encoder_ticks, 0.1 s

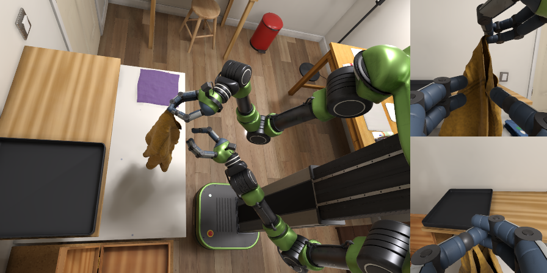R joints 13 12 136 65 -91 73, 590 -172 1400, 92 24 -31, 26 -97 0, 0, tips 0 2 140, 12 1 143, -12 3 145. L joints -44 -8 119 46 -19 40, 502 -133 1310, 94 -29 18, -29 -96 0, 26, tips 0 22 145, 12 -21 146, -12 -21 146. Torso joints 816. Base. Camera 649 195 2041, -23 -40 -89, -97 -1 25
2195,2187,3596,2791,1011,2874,0,0,2,140,12,1,143,-12,3,145,1549,1960,3402,2577,1835,2503,26,0,22,145,12,-21,146,-12,-21,146,816,0,0,2048

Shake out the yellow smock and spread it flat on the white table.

2195,2187,3596,2791,1011,2874,0,0,17,129,12,-14,135,-12,-15,135,1523,1997,3387,2303,1851,2773,9,0,9,141,12,-11,144,-12,-11,144,816,0,0,2048
